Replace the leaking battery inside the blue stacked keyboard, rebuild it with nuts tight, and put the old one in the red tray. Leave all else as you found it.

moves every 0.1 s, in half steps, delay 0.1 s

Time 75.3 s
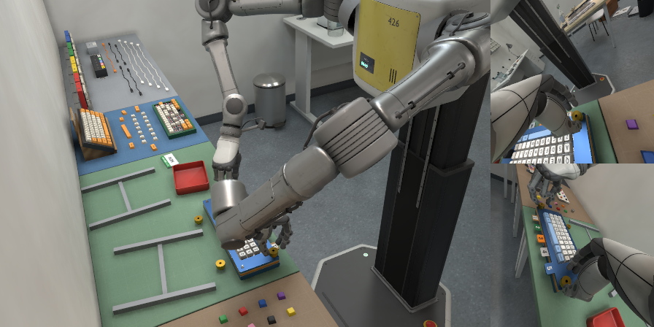C534 R475694506501600499452500412030t515527634i525573636m507574635r489543571e471583592 L502694440499600501415500448030t515472634i526427636m507426635r489457571e536589396

R507500505503616503500e497570455 L500496504498618499500
R506500502501616503500e496568436 L501498503498616499500
R504498500501616503500 L502498501498616499500
R505498498503616503500e503568424 L502498501497616501500e461462573
R507506499504600502500 L502504501497602501500
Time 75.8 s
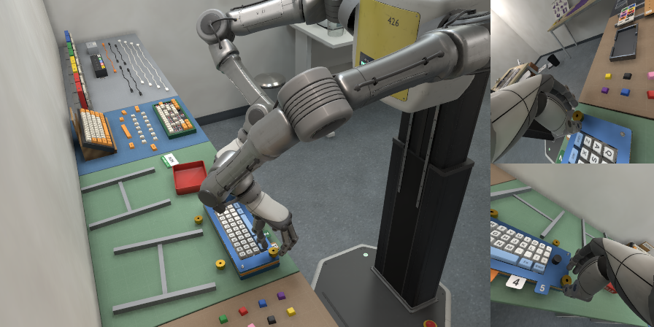C534 R475694507501600499400501496030t515527634i525573636m507574635r489543571e471599582 L502694441500600501411499546030t515472634i526427636m507426635r489457571e523583415

R507516499504572502500 L502516501498572499500e484504534
R505518498504540502500e509538467 L501520503498540499500e494526508
R505510498502516501500e504512480 L502512501498518499500e500522500
R502500496501504503500
R504502502
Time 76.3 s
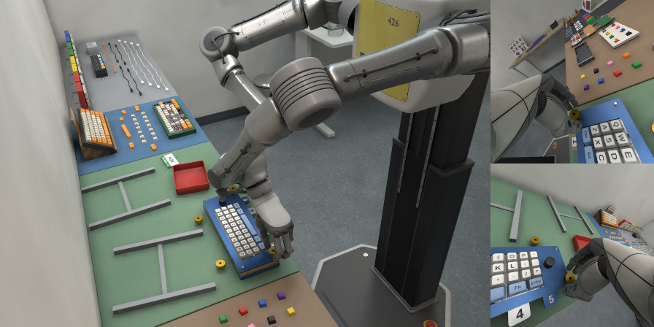C534 R476697507500600500409500540030t515527634i525573636m507574635r489543571e473609572 L502697441500600500441500581030t515472634i526427636m507426635r489457571e520581422

hold
hold
L502500501
L502500501
hold
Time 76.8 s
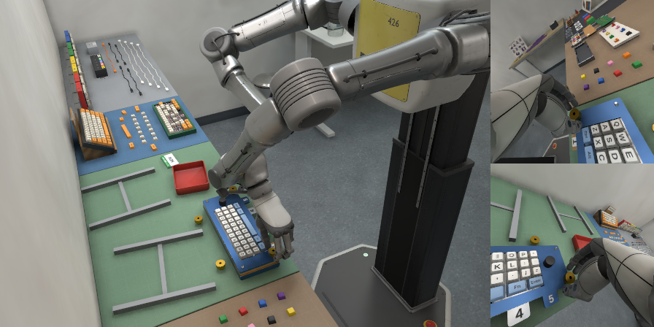C534 R476697507500600500409499540030t515527634i525573636m507574635r489543571e473610571 L502697441500600500441500581030t515472634i526427636m507426635r489457571e519581422

hold
Rt501504500i500496500m500496500 L502498501500498500500t501496500i500504500m500503500
R503498499500498500500t501505500i500494500m500495500 Lt501495500i500506500m500505500
Rt501505500i500494500m500495500 L502500501500498500500t501495500i500506500m500505500
R502498501500496500500t501504500i500494500m500495500 L504500502500498500500t501496500i500506500m500505500
Rt500499500i500494500m500495500 L504498500500496500500t500501500i500506500m500505500
Rt500502499i500498499m500499499 Lt500501500i499501500m500505500
